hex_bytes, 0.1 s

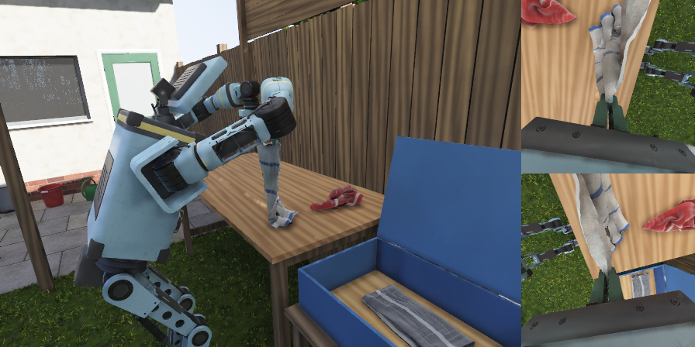R 48 213 1168, 0 100 1, 90 0 43, 4. L -47 212 1363, 0 100 0, -90 -1 -43, 5. Base. Camera 776, -2 28 96, 100 6 0

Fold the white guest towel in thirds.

7F98087EE8017FA7F5F647FB8047EF7FC8037F7F5A800800800
